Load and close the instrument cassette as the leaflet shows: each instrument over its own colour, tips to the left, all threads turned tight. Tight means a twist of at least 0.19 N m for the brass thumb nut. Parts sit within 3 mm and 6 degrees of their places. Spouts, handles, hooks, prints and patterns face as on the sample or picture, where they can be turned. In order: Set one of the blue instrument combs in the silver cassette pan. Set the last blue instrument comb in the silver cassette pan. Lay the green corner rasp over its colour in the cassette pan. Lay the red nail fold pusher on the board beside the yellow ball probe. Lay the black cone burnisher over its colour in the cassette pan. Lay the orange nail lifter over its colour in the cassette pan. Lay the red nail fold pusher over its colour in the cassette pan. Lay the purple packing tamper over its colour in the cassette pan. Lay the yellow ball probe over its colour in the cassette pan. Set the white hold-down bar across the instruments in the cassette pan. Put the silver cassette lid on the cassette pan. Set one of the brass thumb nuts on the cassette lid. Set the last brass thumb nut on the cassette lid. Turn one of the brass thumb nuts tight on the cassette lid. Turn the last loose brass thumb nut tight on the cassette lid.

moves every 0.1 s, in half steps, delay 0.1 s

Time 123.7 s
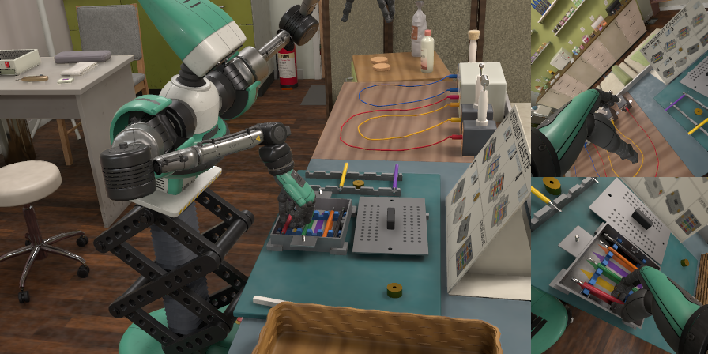C526 R503684567466594508590535474007t515533624i524555626m506555625r490542558l478541553e429624519 L564594669499600500407499538096t515512623i521394624m504394625r487393622l472396602e522608731

Rt500498500i500503500m500503500
Rt500497500i500503500m500503500
hold
Rt501497500
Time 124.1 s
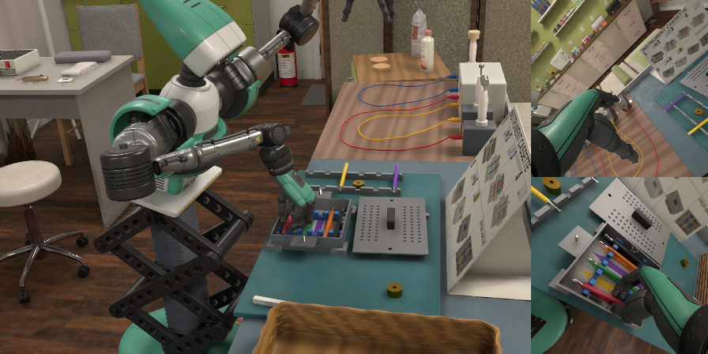C526 R503684567466594508590534474012t514531624i524558626m506558625r490542558l478541553e429624519 L564594669499600500407499538096t515512623i521394624m504394625r487393622l472396602e522608731

hold
R499498502t501497500
R499486502
R501470503e497486501
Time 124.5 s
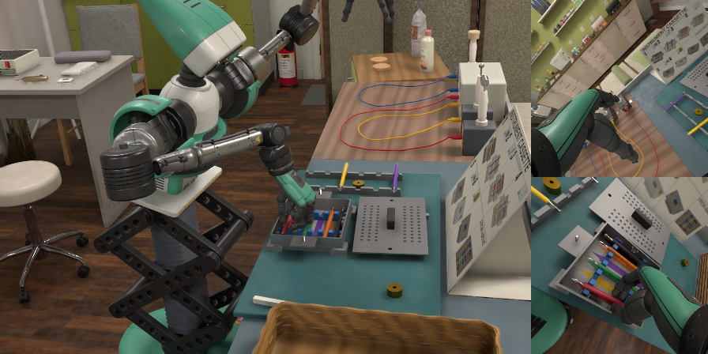C526 R503684567466594508590534474013t514531624i524558626m506559625r490542558l478541553e429624519 L564594669499600500407499538096t515512623i521394624m504394625r487393622l472396602e522608731

R512458509t501497501e512474507
R529452521499500496500t500500501i500502500m500502500r500499502l500499501
R550460537498500493500t500497500i500509499m500507500r500500502l501498503
R573468552497498490500t500499500i500508500r500500502
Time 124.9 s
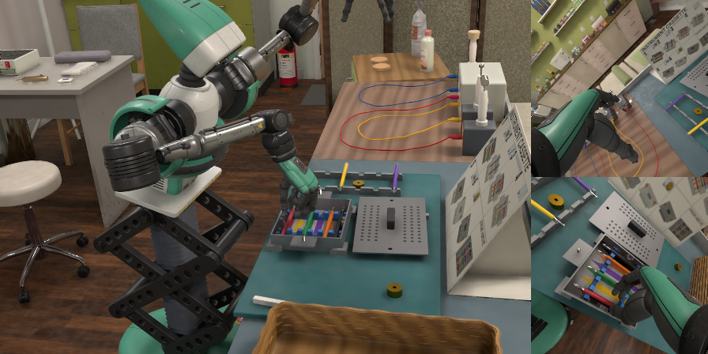C526 R506676570468594508591533474016t515528625i524559626m506560625r490541559l478540553e431620520 L564594669499600500407499538096t515512623i521394624m504394625r487393622l472396602e522608731

R590482564496498488500r500500502l500500502
R600490572497498484500r500500502l500500502e605466546
R604496576497498484500r500500502e606472555
R606498577497498484500r500500502l500500502e600480559
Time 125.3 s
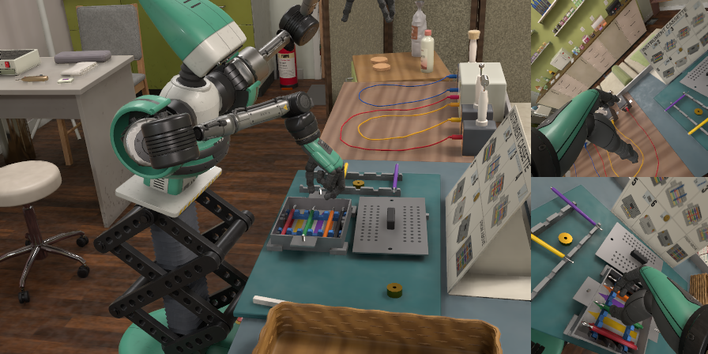C526 R525673583476597505593525474024t515527624i524567626m506566625r490542562l478539557e449613526 L564594669499600501407499538096t515512623i521394624m504394625r487393622l472396602e522608730

R606500577498498482500r500500502e595488566
R606500577498498482500r500500502l500500502
R606500577498498482500
R604500576496500482500r500499501l501500501
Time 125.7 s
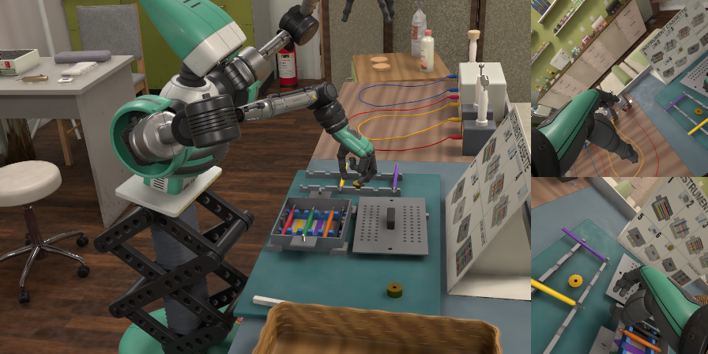C526 R546672598485599502596515475024t515527624i524567626m506566625r490542564l478539559e469610540 L564594669499600501407499538096t515512623i521394624m504394625r487393622l472396602e522608731

R601502573495500483500r500499501e569506585
R595506566497498484500e562510582
R580514554498498487500
R562524541498500489500
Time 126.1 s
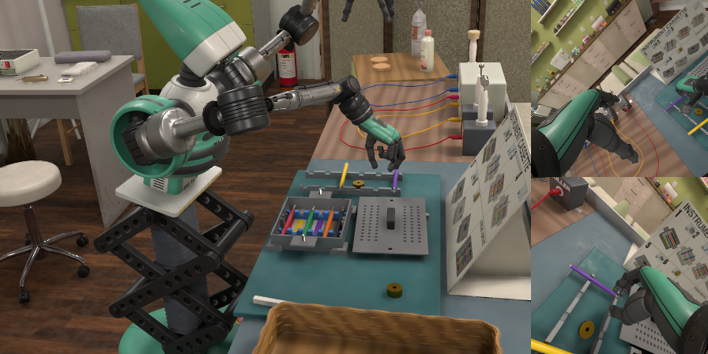C526 R567673612495600500597505476024t515527624i524567626m506566625r490541566l479539559e483612556 L564594669499600500407499538096t515512623i521394624m504394625r487393622l472396602e522608731

R541524528499500491500
R522520514
R509512503
R503506499
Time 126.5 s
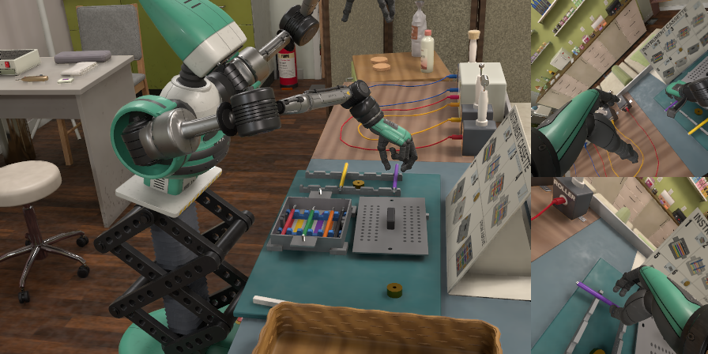C526 R574678618499600499597501476024t515527624i524567626m506566625r490541566l479539559e489616565 L564594669499600500407499538096t515512623i521394624m504394625r487393622l472396602e522608730

R501502498
hold
hold
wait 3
R498506499
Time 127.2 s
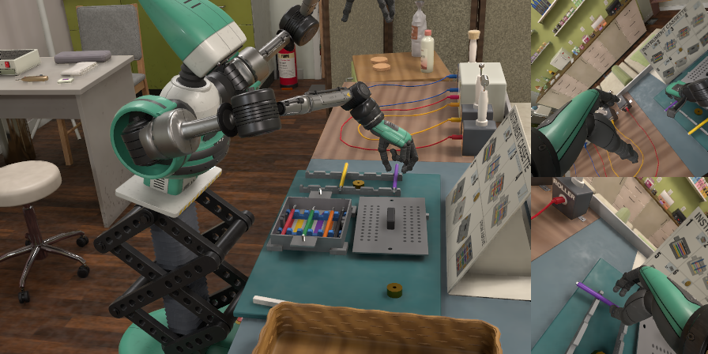C526 R574678617500600499597500476024t515527624i524567626m506566625r490541566l479539559e489617565 L564594669499600500407499538096t515512623i521394624m504394625r487393622l472396602e522608730

R496516499
R496526499
R496528499500502500500
R498524499
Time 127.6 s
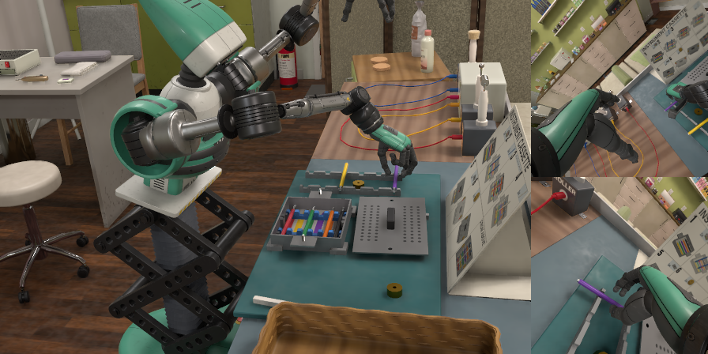C526 R574682617500600499597500476024t515527624i524567626m506566625r490541566l479539559e490618565 L564594669499600500407499538096t515512623i521394624m504394625r487393622l472396602e522608730

R498518499t500503500i499496499m500498500
R500510500t500505500i499493499m500496500
R500506500t500505500i500494500m500496500e501496504
Rt500505500i500496500m500496500
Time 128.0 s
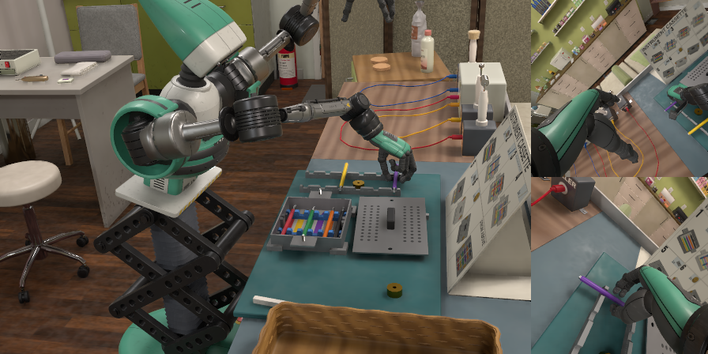C526 R574685617500600499597500475017t515530624i523562625m506563625r490541566l479539559e490620565 L564594669499600500407499538096t515512623i521394624m504394625r487393622l472396602e522608730

Rt500504500i500496500m500496500
Rt500504500i500495500m500496500
Rt500504500i500495500m500496500
Rm500496500
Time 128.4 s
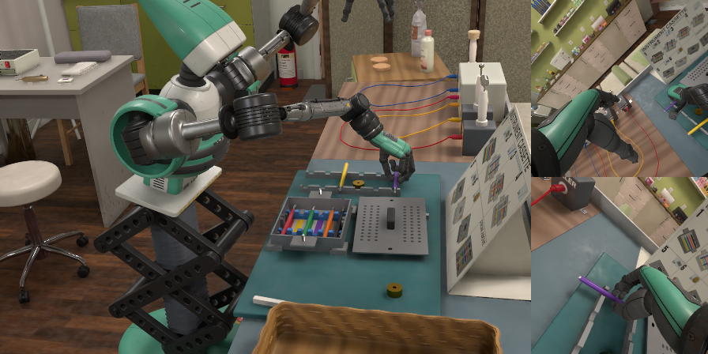C526 R574685617500600499597500475008t515535625i524557626m506558625r490541566l479539559e490619565 L564594669499600500407499538096t515512623i521394624m504394625r487393622l472396602e522608731

Rt500500499i500501500m500495500
Rt500505498i499497499m500499499
Rt500509497i499496498m500499498r500500498l500500498
Rm500500499r500500497
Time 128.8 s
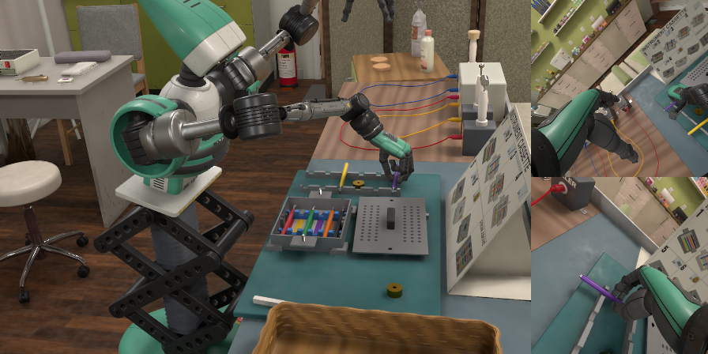C526 R574685617500600499597500475006t515535624i524556626m507557625r490541565l479539559e490619565 L564594669499600500407499538096t515512623i521394624m504394625r487393622l472396602e522608731

R498492499m500498499l501500497
R498478499t501507498i499496499r500500497
R496460499500496500500m499497499r500500497l500500498
R495440496500490500500l500500498
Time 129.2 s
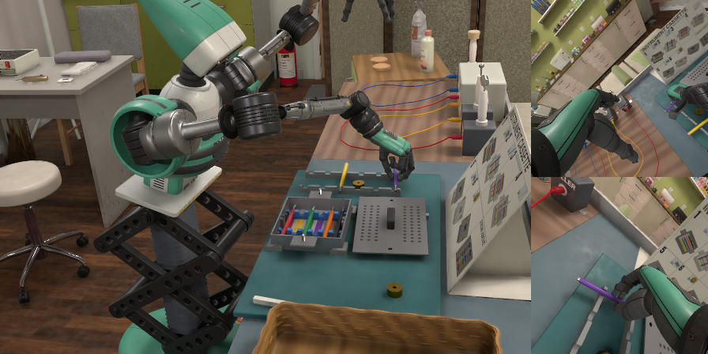C526 R574683617500600499597500475006t515536624i524556625m507558625r490541562l479539556e490618565 L564594669499600500407499538096t515512623i521394624m504394625r487393622l472396602e522608731

R488436487500478500500r500501497l500500498
R476444479500462500500
R467462469500446500500e457490429
R460478464499436502500r499501499l500501499
